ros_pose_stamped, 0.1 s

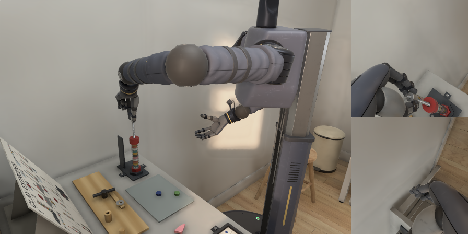R 272 -201 95, 94 32 11, 20 -25 -95, 96, tips 15 -12 123, 21 106 124, 4 106 125, -13 107 122, -28 104 102. L 530 115 255, 0 0 -100, -40 92 0, 9, tips 16 -34 124, 23 -58 126, 6 -58 125, -10 -43 56, -22 -42 51. Base. Camera 279 1027 638, 9 -92 -38, -100 -10 0
right_pose: {position: {x: 0.2723, y: -0.2012, z: 0.0954}, orientation: {x: -0.593, y: 0.303, z: -0.522, w: 0.534}}
right_gripper: {position: 0.0960}
right_thumb: {thumb_x: 0.0150, thumb_y: -0.0120, thumb_z: 0.1231}
right_index: {index_x: 0.0211, index_y: 0.1057, index_z: 0.1242}
right_middle: {middle_x: 0.0040, middle_y: 0.1063, middle_z: 0.1253}
right_ring: {ring_x: -0.0125, ring_y: 0.1067, ring_z: 0.1216}
right_little: {little_x: -0.0281, little_y: 0.1044, little_z: 0.1022}
left_pose: {position: {x: 0.5299, y: 0.1153, z: 0.2554}, orientation: {x: 0.202, y: -0.979, z: 0.001, w: 0.001}}
left_gripper: {position: 0.0093}
left_thumb: {thumb_x: 0.0162, thumb_y: -0.0339, thumb_z: 0.1245}
left_index: {index_x: 0.0234, index_y: -0.0581, index_z: 0.1260}
left_middle: {middle_x: 0.0061, middle_y: -0.0584, middle_z: 0.1252}
left_ring: {ring_x: -0.0100, ring_y: -0.0429, ring_z: 0.0557}
left_little: {little_x: -0.0219, little_y: -0.0419, little_z: 0.0506}
base: {forward: 0.0000, left: 0.0000, turn_left: 0.000}

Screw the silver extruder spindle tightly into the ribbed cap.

right_pose: {position: {x: 0.2721, y: -0.2013, z: 0.0955}, orientation: {x: -0.593, y: 0.303, z: -0.522, w: 0.534}}
right_thumb: {thumb_x: 0.0149, thumb_y: -0.0120, thumb_z: 0.1231}
left_pose: {position: {x: 0.5300, y: 0.1153, z: 0.2563}, orientation: {x: 0.197, y: -0.980, z: 0.001, w: 0.001}}
left_gripper: {position: 0.0000}
left_thumb: {thumb_x: 0.0162, thumb_y: -0.0338, thumb_z: 0.1245}
left_index: {index_x: 0.0238, index_y: -0.0591, index_z: 0.1260}
left_middle: {middle_x: 0.0061, middle_y: -0.0589, middle_z: 0.1252}
left_ring: {ring_x: -0.0101, ring_y: -0.0432, ring_z: 0.0556}
left_little: {little_x: -0.0212, little_y: -0.0411, little_z: 0.0513}
base: {forward: -0.0003, left: 0.0000, turn_left: 0.000}
